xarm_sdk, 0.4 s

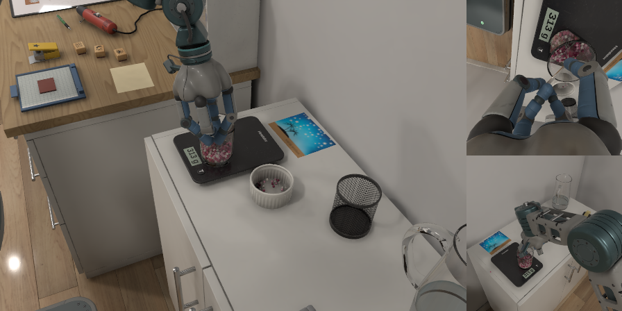R 585 15 127, 6 -28 -96, 90 -40 18, 0, tips 0 -9 157, 62 0 162, 0 9 158, 8 0 142. Camera 344 -627 709, 30 67 -68, 92 -40 1
arm.set_servo_cartesian([585.3, 14.6, 126.7, 169.4, 13.1, 63.3])
arm.set_gripper_position(0)
arm.move_thumb(0.0, -8.5, 157.2)
arm.move_index(61.9, 0.0, 162.3)
arm.move_middle(0.0, 9.2, 157.7)
arm.move_ring(8.4, 0.0, 141.8)

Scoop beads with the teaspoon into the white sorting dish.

arm.set_servo_cartesian([576.9, 2.2, 125.6, 167.5, -3.3, 63.0])
arm.set_gripper_position(2)
arm.move_thumb(0.0, -6.5, 156.2)
arm.move_index(62.1, 0.0, 162.4)
arm.move_middle(0.0, 8.2, 156.7)
arm.move_ring(4.4, 0.0, 145.8)
